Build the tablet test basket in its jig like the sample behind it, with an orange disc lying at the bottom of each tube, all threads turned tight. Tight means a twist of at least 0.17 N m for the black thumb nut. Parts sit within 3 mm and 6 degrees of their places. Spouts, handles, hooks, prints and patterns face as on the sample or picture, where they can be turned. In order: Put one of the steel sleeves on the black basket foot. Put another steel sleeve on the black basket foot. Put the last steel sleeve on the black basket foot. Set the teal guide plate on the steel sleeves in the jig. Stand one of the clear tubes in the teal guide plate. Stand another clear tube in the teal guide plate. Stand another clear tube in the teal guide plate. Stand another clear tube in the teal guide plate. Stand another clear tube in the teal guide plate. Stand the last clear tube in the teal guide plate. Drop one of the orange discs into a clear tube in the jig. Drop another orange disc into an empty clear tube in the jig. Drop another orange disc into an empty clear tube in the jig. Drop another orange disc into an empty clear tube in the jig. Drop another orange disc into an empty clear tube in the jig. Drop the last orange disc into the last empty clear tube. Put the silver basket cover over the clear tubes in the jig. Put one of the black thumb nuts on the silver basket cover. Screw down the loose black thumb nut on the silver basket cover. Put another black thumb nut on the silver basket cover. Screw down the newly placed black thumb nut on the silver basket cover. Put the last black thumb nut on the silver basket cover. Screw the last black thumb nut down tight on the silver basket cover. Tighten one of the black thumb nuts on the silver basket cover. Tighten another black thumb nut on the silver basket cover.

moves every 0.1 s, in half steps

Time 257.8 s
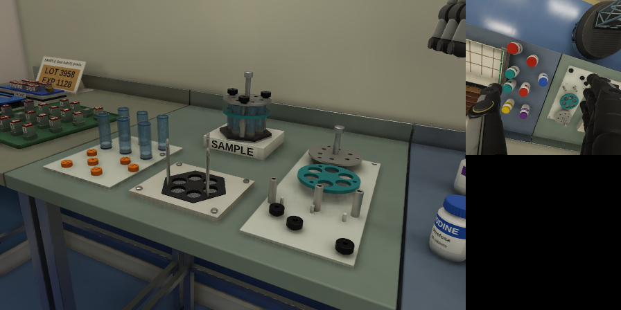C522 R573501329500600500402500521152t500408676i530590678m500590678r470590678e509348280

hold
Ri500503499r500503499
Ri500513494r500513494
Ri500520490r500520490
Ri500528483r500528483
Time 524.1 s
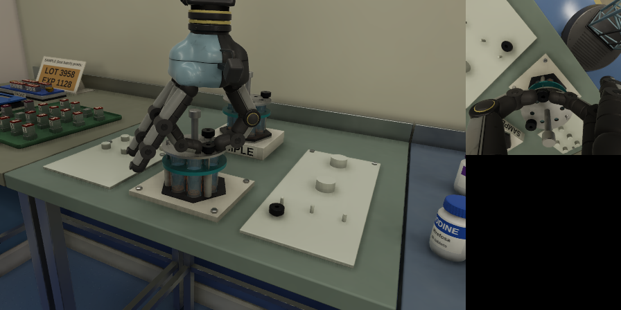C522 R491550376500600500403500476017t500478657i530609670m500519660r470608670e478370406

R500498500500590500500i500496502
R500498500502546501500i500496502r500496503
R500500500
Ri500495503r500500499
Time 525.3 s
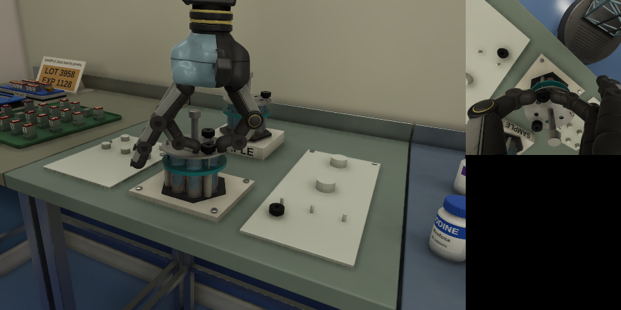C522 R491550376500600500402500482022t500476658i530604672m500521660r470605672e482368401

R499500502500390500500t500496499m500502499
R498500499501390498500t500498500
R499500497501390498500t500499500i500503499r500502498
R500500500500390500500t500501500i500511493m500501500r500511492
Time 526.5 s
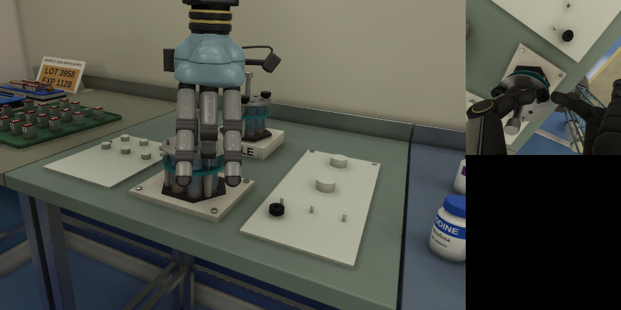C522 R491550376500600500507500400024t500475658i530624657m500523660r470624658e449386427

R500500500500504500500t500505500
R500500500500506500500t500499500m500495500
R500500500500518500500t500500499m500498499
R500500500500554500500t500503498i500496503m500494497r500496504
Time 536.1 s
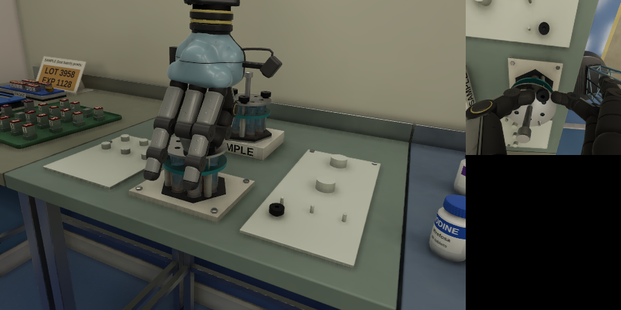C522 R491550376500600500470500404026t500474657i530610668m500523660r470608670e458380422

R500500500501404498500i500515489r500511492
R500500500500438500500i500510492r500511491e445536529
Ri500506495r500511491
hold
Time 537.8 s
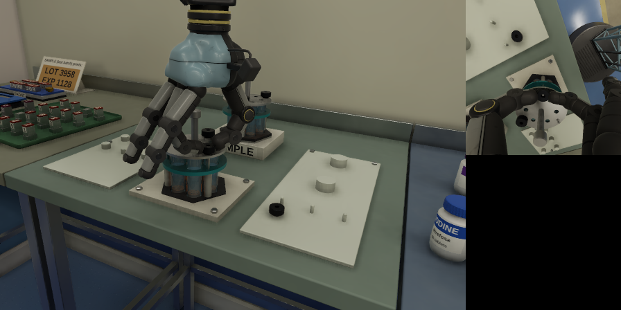C522 R491550376501600501413501451017t500478657i530611668m500519659r470610668e472372412

R500498500499610502500i500492505r500492505
R500498500500582500500i500492505r500492505
R500500500500538500500i500492505r500492504
Ri500492504
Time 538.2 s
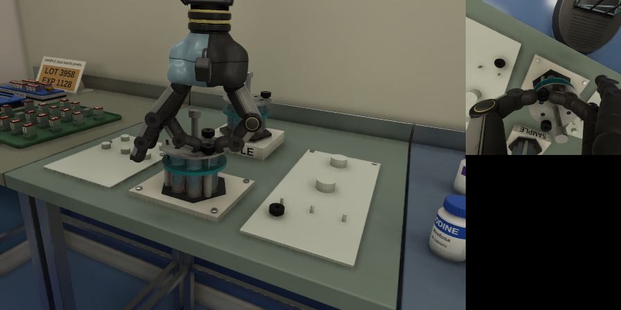C522 R491550376501600500400501507017t500478657i530601673m500519660r470600674e483368401

hold
Rr500497501
R498500499500498500500t500503499i500501500m500494498r500499500
R498500499500496500500t500499500i500503499m500499500r500501500
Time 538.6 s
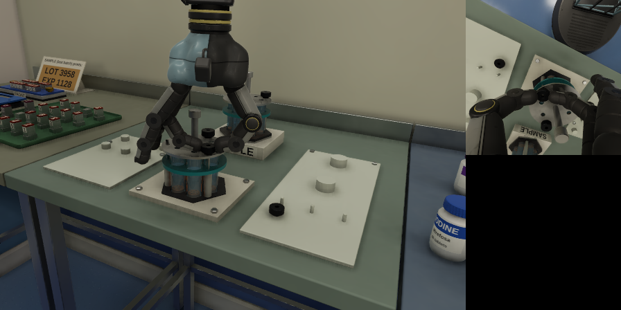C522 R491550376500600500400500507017t500478657i530596676m500519660r470596676e483368401

R500500500500494500500m500501500
R501500498500494500500
R501500498500470500500t500499500m500501500
R500500500500432500500t500498500m500501500
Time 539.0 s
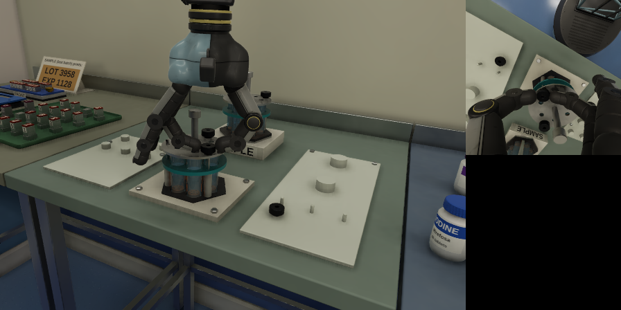C522 R491550376500600500400500501021t500477658i530599675m500521660r470598675e481368402

R498500499500406500500t500497499m500502499
R498500499500400500500t500497500m500502499
R500500500500400500500t500499500i500503498r500503498
R502500501500402500500i500512493m500501500r500512493
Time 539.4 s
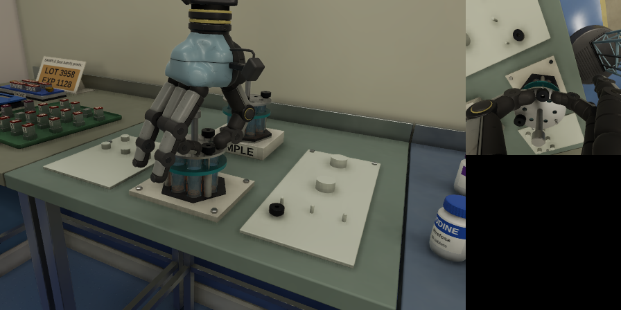C522 R491550376500600500428500431026t500474657i530599675m500523659r470598675e467375416

R500500500500402500500i500516490r500516490
R498500499500402500500i500516489r500518488e412554554
R500500500501426498500i500514490r500514489
R500500500501466498500i500510492r500510492
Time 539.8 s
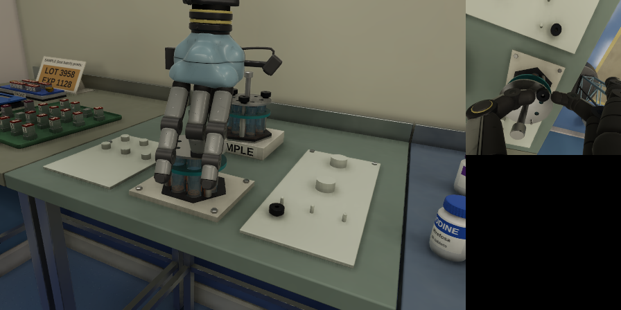C522 R491550376500600500487500401026t500474657i530618663m500523659r470618663e450385426

Ri500506495r500506495
Ri500502498r500504497
hold
R498500499500502500500t500504501m500497501
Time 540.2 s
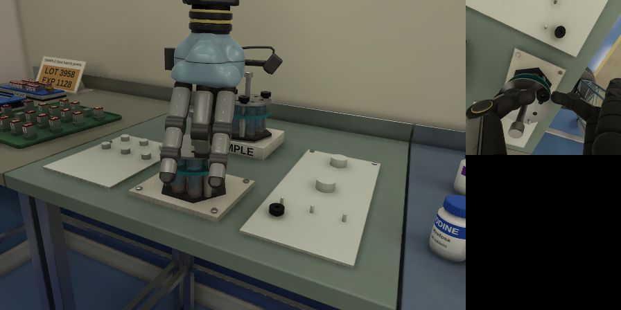C522 R491550376500600500490500400026t500474657i530621660m500523659r470624657e449386427

R500500500500504500500t500505501m500496501
R500500500500506500500m500495500
R500500500500506500500t500499500m500495500
R500500500500530500500t500501499m500496498r500499501
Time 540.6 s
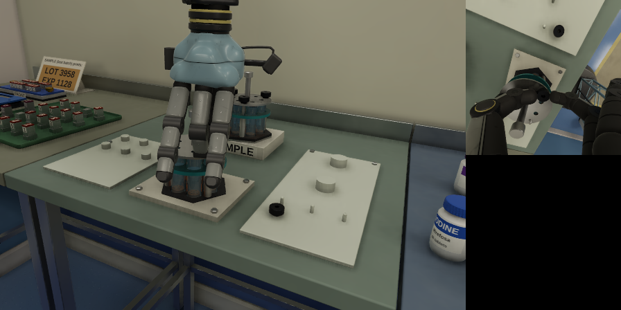C522 R491550376500600500487500401020t500477659i530621660m500520661r470624657e450385426

R500500500500568500500t500504497i500499500m500492495r500493506
R500500500500592500500t500508496i500495504m500488493
R500500500500600500500t500508496i500493506r500492506e579454446
R499500502500600500500t500508496i500494504m500488494r500492506
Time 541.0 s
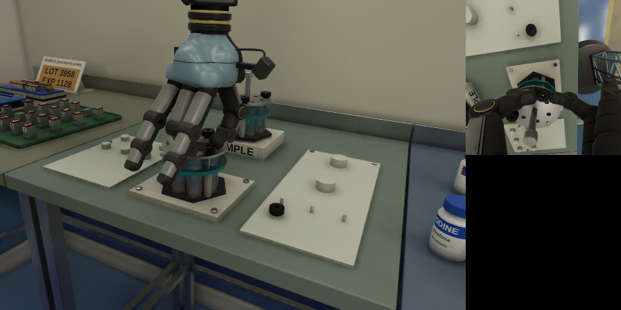C522 R491550376500600500440500420018t500478657i530615665m500519659r470619662e464376418

R499500502499600502500i500495503r500492506
R500500500499600502500t500508497i500496503r500492505
R500498500500598500500i500492505r500492505
R500498500500572500500i500493504m500487494r500492505
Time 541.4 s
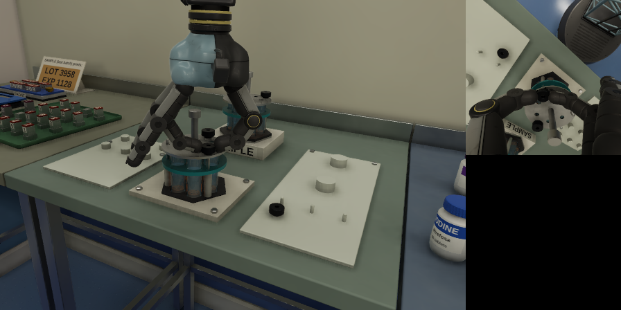C522 R491550376501600500400501492017t500478657i530608670m500519659r470608669e480369404

R500500500500534500500i500498501r500492505
R500500500i500497501r500492505
Ri500496502r500494503
Rt500507497m500488495
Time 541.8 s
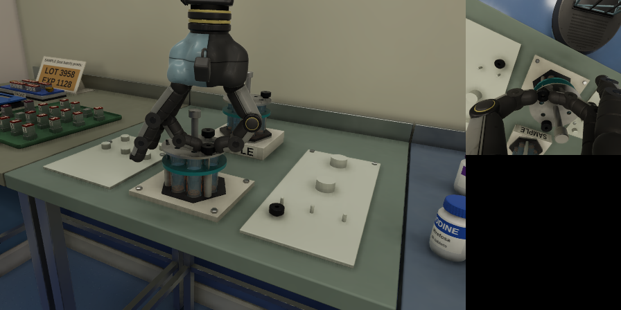C522 R491550376501600500400501507017t500478657i530603673m500519659r470600675e482368401

Rt500503499i500501500m500494498r500501500
Rt500499500i500503498m500499500r500503498
Rm500500499
Rm500500499
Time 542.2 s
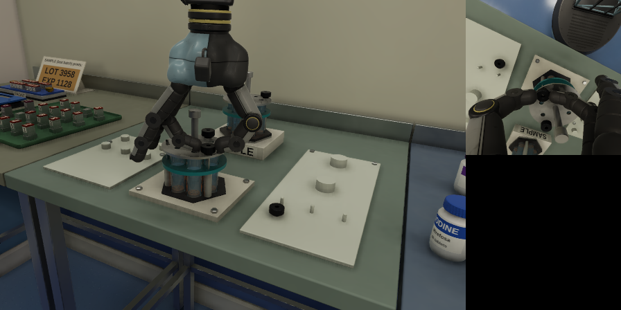C522 R491550376501600500400501507020t500477658i530603673m500520660r470600674e482368401

Rt500499499m500501499
Rt500498500i500501500m500501500r500501500
Rt500494501i500503499m500505500r500504499
Rt500494500i500511493m500506500r500512493
Rt500497500i500513491m500504500r500515490
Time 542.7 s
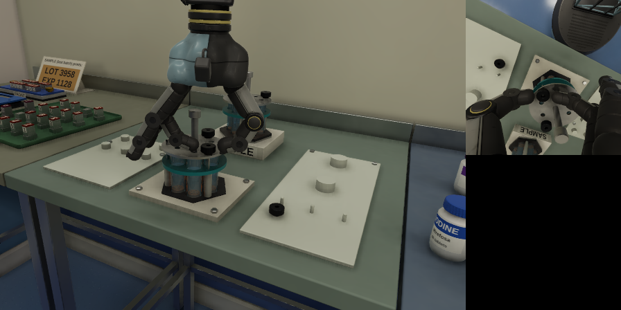C522 R491550376500600500400500507030t500472658i530610668m500525660r470608670e482368401

Ri500512491
Ri500511491r500512490
Rr500509493
R500488500i500505496r500507494
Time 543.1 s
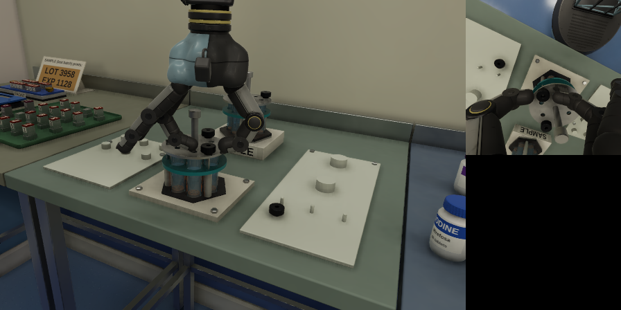C522 R491550376500600500400500507031t500472657i530623659m500526660r470623659e482368401

R500472500
R510462496500494500500i500501499
R525462487499486502500r500504496
R543474481501476503500r500505496
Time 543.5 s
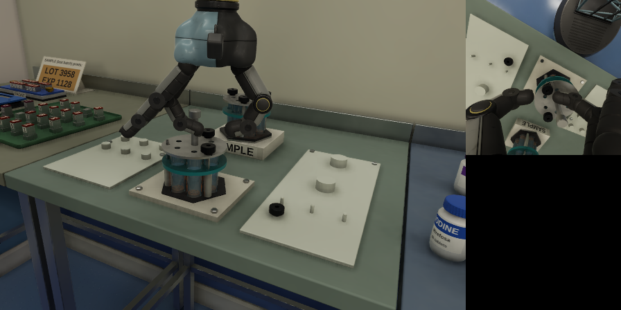C522 R495542375500600500400500500031t500472657i530622659m500526660r470621660e484361397

R558492476502470501500i500503497
R563506474500466500500
R563512474500466500500r500501499
R560520475500468500500
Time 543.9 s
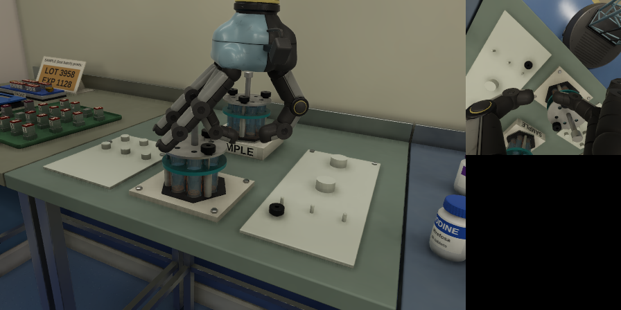C522 R508544369500600500403500475031t500472657i530622660m500526660r470625657e494360385

R558532475500470500500e543532449
R549542482500474500500e532540466
R536548487500480500500e525552478
R523554492501488498500e513554495
